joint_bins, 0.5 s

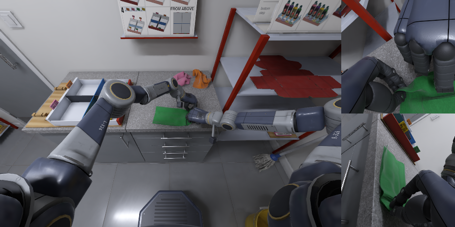R joints 46 86 -132 92 69 8 -12, 521 -115 32, 42 14 -90, 30 91 28, 0, tips 13 38 126, 21 46 124, 8 49 125, -10 43 56, -22 41 51. L joints -12 80 -126 24 -19 45 109, 606 -121 25, 1 -5 -100, -19 98 -5, 0, tips 17 -42 123, 23 -55 125, 7 -54 124, -10 -43 56, -22 -42 51. Torso joints 646. Base. Head 0 52. Camera 110 -2 630, 61 0 -79, 0 -100 0

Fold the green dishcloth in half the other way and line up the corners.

128 127 161 141 132 82 119 0 128 128 128 128 128 128 128 128 128 128 128 128 128 128 128 150 144 132 156 128 129 123 0 128 128 128 128 128 128 128 128 128 128 128 128 128 128 128 130 128 128 128 128 128
